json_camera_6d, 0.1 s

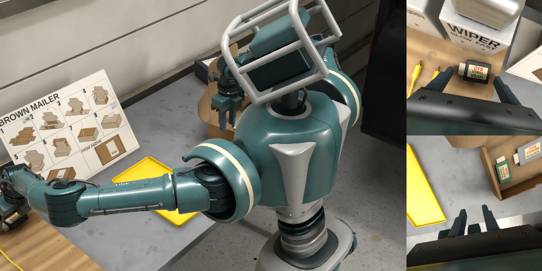R 78 -37 1689, 0 81 59, 68 -43 59, 36. L -539 232 1482, -32 61 73, 58 -49 65, 92. Base. Camera 1120, -1 -81 -59
{"right": {"position": [0.078, -0.037, 1.689], "rotation": [-0.733, -0.397, 0.552, 0.680, -0.433, 0.592], "gripper": 0.036}, "left": {"position": [-0.539, 0.232, 1.482], "rotation": [-0.751, -0.630, 0.197, 0.580, -0.487, 0.653], "gripper": 0.092}, "base": [0.000, 0.000, 0.000]}

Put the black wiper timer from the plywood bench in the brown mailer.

{"right": {"position": [0.079, -0.037, 1.689], "rotation": [-0.733, -0.397, 0.552, 0.680, -0.432, 0.592], "gripper": 0.036}, "left": {"position": [-0.542, 0.237, 1.488], "rotation": [-0.750, -0.634, 0.191, 0.578, -0.486, 0.655], "gripper": 0.092}, "base": [0.000, 0.000, 0.000]}
